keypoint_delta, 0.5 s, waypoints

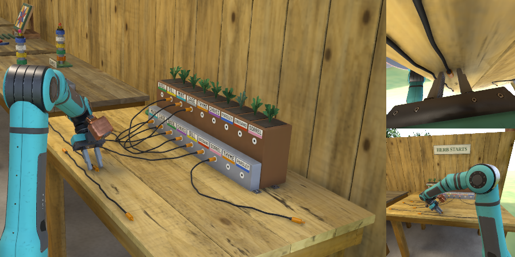R -316 712 1615, 36 75 -55, 84 0 54, 30. Base. Camera 1547, 2 32 95, 100 -5 0

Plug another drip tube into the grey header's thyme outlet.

R501499500524501515474501483 B500500500
